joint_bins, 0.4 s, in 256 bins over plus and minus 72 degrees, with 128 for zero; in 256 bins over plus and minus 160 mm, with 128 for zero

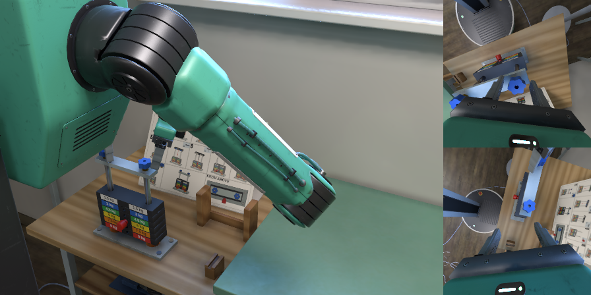R joints 32 28 -60 127 50 -92 142, 374 -19 340, -1 35 -94, 92 38 13, 75. L joints 62 48 -98 123 58 -78 -131, 400 186 278, 0 1 -100, 51 86 0, 56. Torso joints 913. Base. Camera -443 -647 920, 77 42 -48, 48 -88 -1

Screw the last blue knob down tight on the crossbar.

128 128 128 128 128 128 128 174 132 130 131 133 133 124 129 175 128 128 128 128
